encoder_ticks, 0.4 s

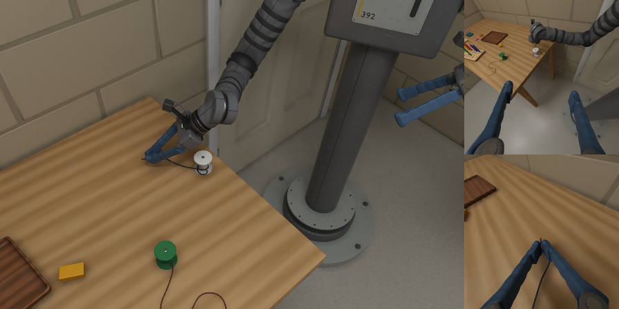R joints 12 23 -5 104 16 -112 -82, 548 -503 35, 37 -67 -65, -88 -48 -1, 1. L joints 43 44 -25 136 -120 99 -57, 394 74 290, 15 -74 -65, -96 4 -27, 124. Camera 1180 -78 915, -62 -19 -76, -33 94 4
2188,2307,1997,3231,2231,768,1114,1,2534,2549,1769,3601,679,3177,1399,124

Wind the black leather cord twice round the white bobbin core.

2031,2234,2053,3451,2249,630,1148,0,2535,2549,1768,3601,678,3178,1400,124
